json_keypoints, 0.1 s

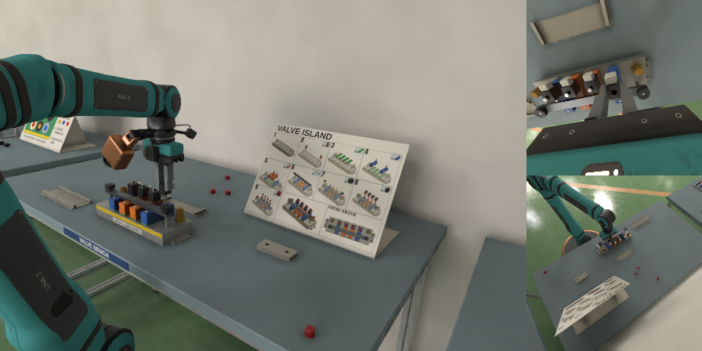R 380 43 125, 0 0 -100, -22 -98 0, 21. Camera -385 -568 469, 88 37 -31, 40 -92 4
{"arm": {"points": [380.1, 43.3, 245.2, 384.9, 63.3, 125.2, 375.8, 23.3, 125.2]}}

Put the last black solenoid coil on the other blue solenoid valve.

{"arm": {"points": [379.4, 43.4, 237.3, 382.9, 57.7, 117.4, 376.4, 29.2, 117.3]}}
